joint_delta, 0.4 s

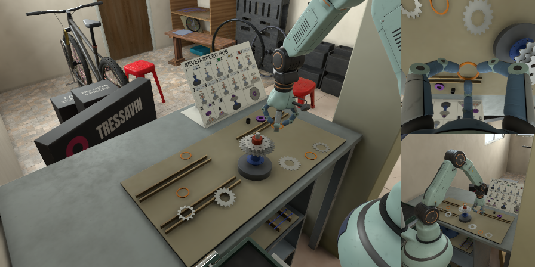R joints 16 31 109 2 35 -80, 454 -133 941, 1 0 -100, 48 88 0, 37, tips 0 -26 132, 23 13 132, -23 13 132. Torso joints 319. Base. Camera -4 570 1490, 65 -50 -58, -63 -77 -4

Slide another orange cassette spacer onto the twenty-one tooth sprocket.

R433402525491574575485t500508496i489495495m509495495 B500500500
